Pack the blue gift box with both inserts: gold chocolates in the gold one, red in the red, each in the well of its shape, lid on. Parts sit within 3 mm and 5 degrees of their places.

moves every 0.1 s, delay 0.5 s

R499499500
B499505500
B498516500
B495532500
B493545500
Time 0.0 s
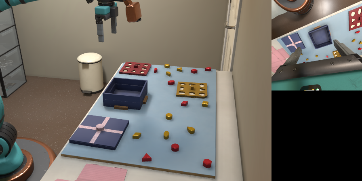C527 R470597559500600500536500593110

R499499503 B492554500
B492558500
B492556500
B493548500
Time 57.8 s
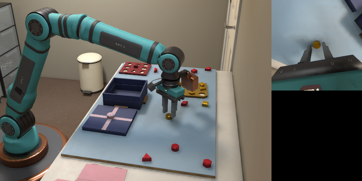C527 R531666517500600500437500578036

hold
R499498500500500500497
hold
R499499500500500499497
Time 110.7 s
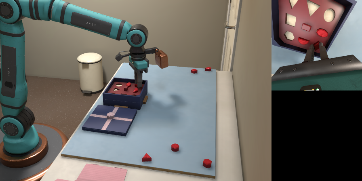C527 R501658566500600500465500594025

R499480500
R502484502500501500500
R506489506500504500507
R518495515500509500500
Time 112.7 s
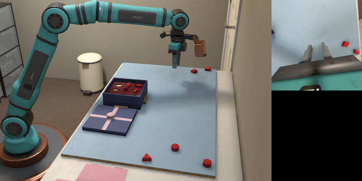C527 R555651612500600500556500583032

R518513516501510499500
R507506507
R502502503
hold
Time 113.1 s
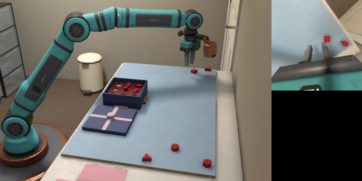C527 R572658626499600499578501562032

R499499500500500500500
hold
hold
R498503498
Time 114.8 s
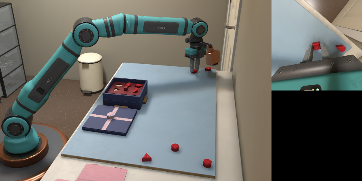C527 R575667628500600500582500558024

R499493499
R497487498
R490477492500502500500
R481470483500505500500
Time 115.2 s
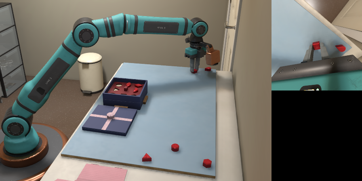C527 R575667628500600500582500558023

R467464471500509499500
R455463460500512499500
R446466453500514500500
R443472449500515500500
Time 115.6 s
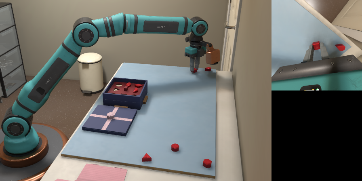C527 R574664628500600500582500557023

R442483448500515500500
R441490447500515500500
R440495447500515500500
R440498448499515501500
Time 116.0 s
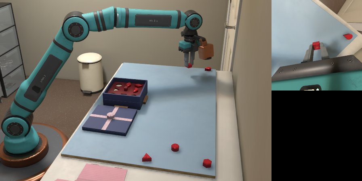C527 R559651614500600500589500545023

R441499448499515501500
R441499448499515501500
R441499447500515500500
R440499447500516500500
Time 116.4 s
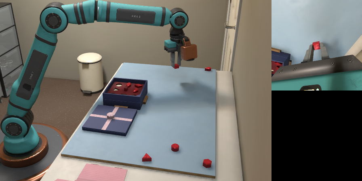C527 R540649596501600501596499528023

R440499447500516500500
R441499448499515500500
R441499448499515500500
R442500449499515501500
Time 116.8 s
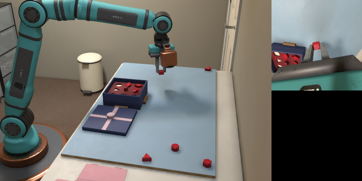C527 R520649579500600501599500511023

R446500452500514501500
R453500458500512501500
R466500470499509500500
R479499482
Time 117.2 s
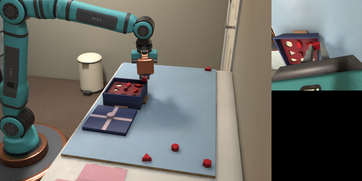C527 R503649563501600500600499494023

R490499492
hold
hold
hold
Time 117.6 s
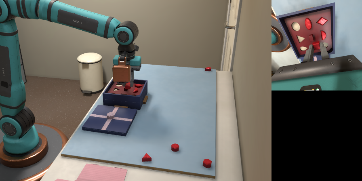C527 R486649549500600501598500479023

R500508500
R500517500
R499521500
R499517500
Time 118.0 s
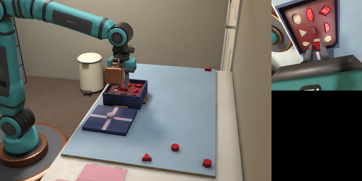C527 R484649547500600500597500478023

R499511500
R499506500
R499503500
R499501500500500500506
hold
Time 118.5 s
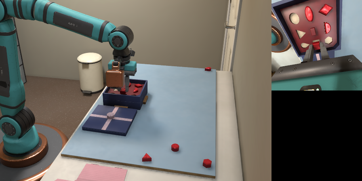C527 R484655546500600500598500478023

hold
hold
R499498500
R499494500
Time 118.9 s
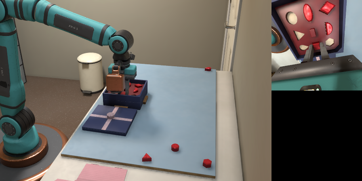C527 R484657546500600500598500478023

R499489500
R499483500
R500480498500501500506
R502483490
R505489480500502500500
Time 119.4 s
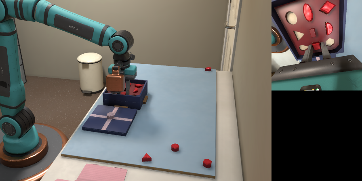C527 R484657546500600500598500478029

R508495464500503500500
R511498450500504500500
R514499439500505500500
R515499435500505500500
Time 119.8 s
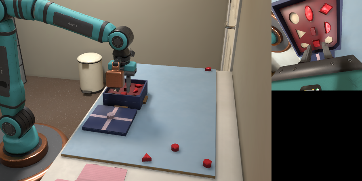C527 R485651545500600500597500477035

R516499433500505500500
R515499433500505500500
R515499433499505500500
R515499433499505500500
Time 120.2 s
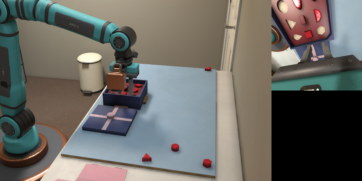C527 R488651531500600500596500473035

R516499433499505500500
R516500433500505500500
R516501433500505500500
R516503433499506500500
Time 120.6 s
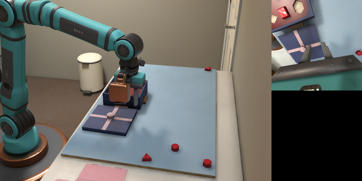C527 R494651505500600501594500467035

R516508433499506499500
R515514435499505500500
R514519440500505500500
R512521448499504500500
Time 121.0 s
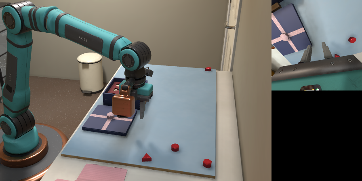C527 R500651482500600501592501461035

R509519463
R505514478499502499500
R502507491
hold
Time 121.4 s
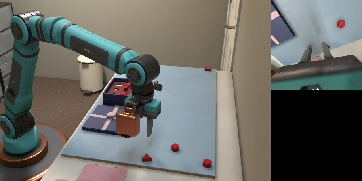C527 R505656460500600501590501456035

hold
hold
hold
hold
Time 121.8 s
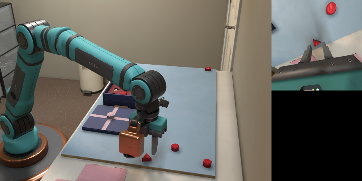C527 R507661453500600500589500454035

R500499502
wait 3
R500503502
R499508502500501500500
R499512502
R499513502
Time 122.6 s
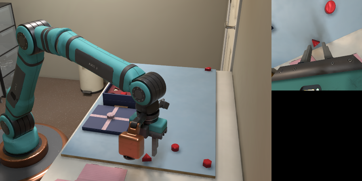C527 R508661453500600500589500454035

R500510501
R500506501500500500497
hold
R499500501500500500497
hold
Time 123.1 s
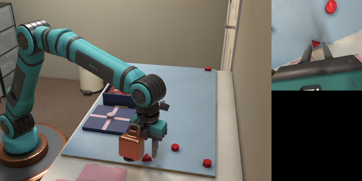C527 R507665453500600500588500453035

R499499501500500500497
hold
R500499501500500500497
hold
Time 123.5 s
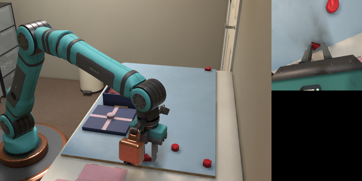C527 R508667453500600500588500453029

R500498502
R499493502
R499485504
R496474513499499500500
R493466525499498500500
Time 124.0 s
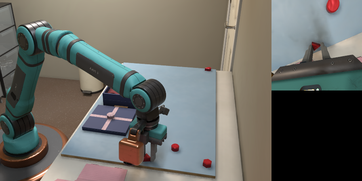C527 R508667453500600501588500453026

R487461544500497500500
R483461559500496500500
R480468570500495500500
R478477575500495500500
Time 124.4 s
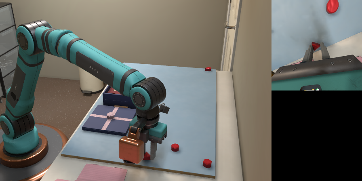C527 R507662455500600500588500453026

R478487578500495500500
R477493578500494500500
R478497578500494500500
R477498578501494500500
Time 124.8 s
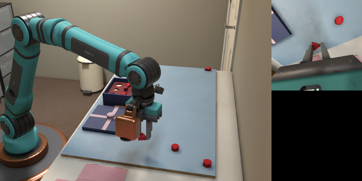C527 R503652471500600500590500457026

R477499578501495500500
R477499578501495500500
R478500578500495500500
R478500578500494500500
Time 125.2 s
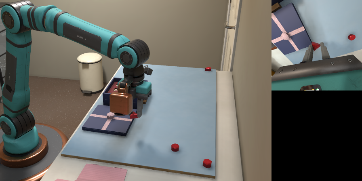C527 R494649500500600499593499463026

R478500578501494500500
R478500576501494500500
R479500570501495500500
R482500561501496500500
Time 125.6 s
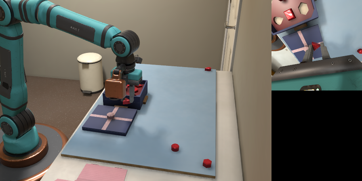C527 R488649523500600500595499468026

R487500544501497500500
R492500527
R496499513
hold
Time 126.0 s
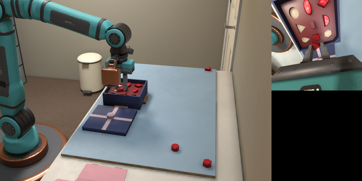C527 R480649551500600499597500475026

hold
hold
hold
hold
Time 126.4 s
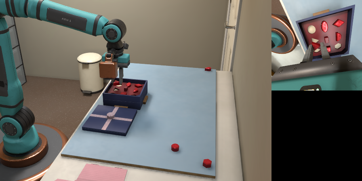C527 R477649560500600500597500477026

hold
R499499499
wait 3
R499509500
R499517500
R499521500
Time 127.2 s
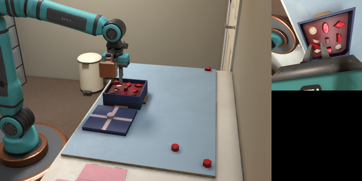C527 R477649560500600500597500477026

R499517500
R499511500
R499506500
R499502500
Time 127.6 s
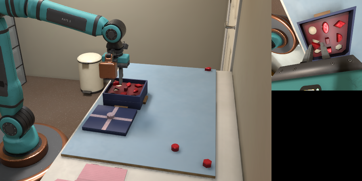C527 R477653560500600500597500477026

R499500500500500500506
hold
hold
hold
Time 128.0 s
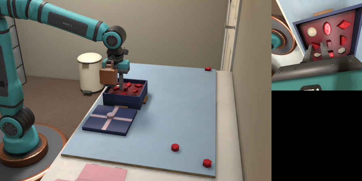C527 R477657560500600500597500477026

hold
R499496500
R499492500
R499486500
R499483501
R499484500
R501487498500500500504
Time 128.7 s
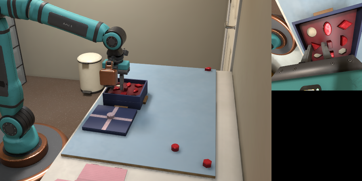C527 R477658560500600500597500477032

R507491490
R513495480
R524498464500501500500
R533499451
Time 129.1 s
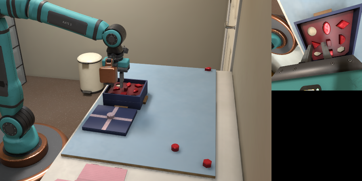C527 R477653560500600500597500477032

R540499441500502500500
R543499436
R543499434499502500500
R544499434499502500500
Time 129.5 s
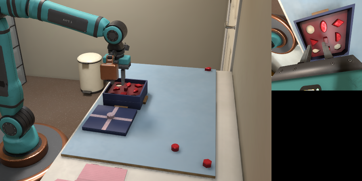C527 R481651555500600500597500477036

R544499434
R544499434499502499500
R544499434
R544499434499502499500
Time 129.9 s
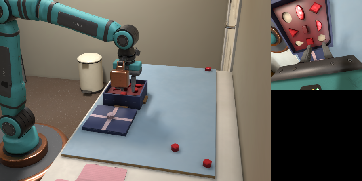C527 R495651534500600501597500475036

R545499434500502500500
R545500434500502500500
R545500435500502500500
R544501435
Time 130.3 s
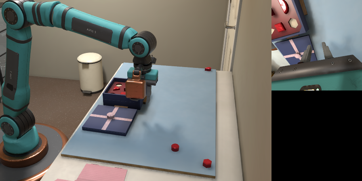C527 R508651514500600500596500474036

R544505435499502499500
R544509435
R544514436499502500500
R543516438
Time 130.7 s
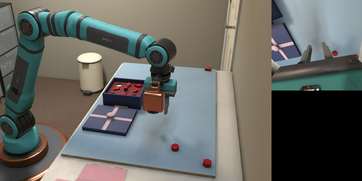C527 R526651489500600501596501471036

R540518442500502500500
R535517449
R525514463
R516511477
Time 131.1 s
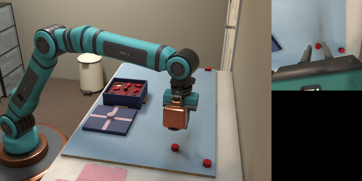C527 R541653467500600500595500469036

R508505491
hold
hold
hold
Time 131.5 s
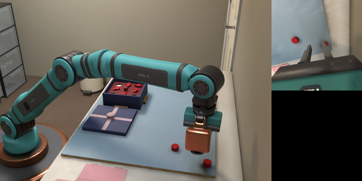C527 R553660448499600501595501468036

hold
hold
hold
R499498502
